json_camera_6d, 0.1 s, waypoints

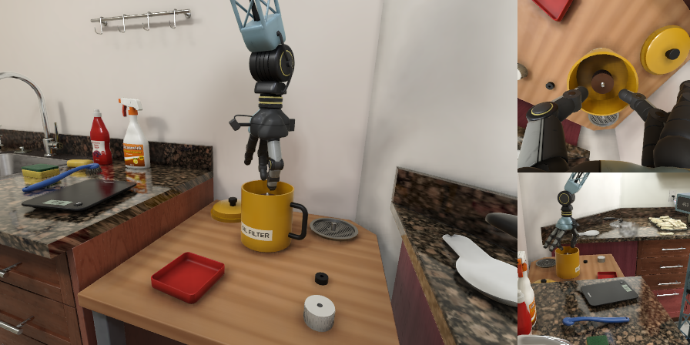R 24 11 687, -3 96 28, -23 -28 93, 54, tips 0 -40 176, 30 124 157, 0 37 178, -30 124 157. Camera 368, 3 -97 -25
{"arm": {"position": [0.024, 0.011, 0.687], "rotation": [-0.972, 0.041, -0.233, -0.235, -0.278, 0.931], "gripper": 0.054, "thumb": [0.000, -0.040, 0.176], "index": [0.030, 0.124, 0.157], "middle": [0.000, 0.037, 0.178], "ring": [-0.030, 0.124, 0.157]}}

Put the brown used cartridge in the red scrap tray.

{"arm": {"position": [0.023, 0.039, 0.694], "rotation": [-0.970, 0.039, -0.241, -0.243, -0.276, 0.930], "gripper": 0.054, "thumb": [0.000, -0.040, 0.176], "index": [0.030, 0.124, 0.158], "middle": [0.000, 0.038, 0.178], "ring": [-0.030, 0.124, 0.157]}}
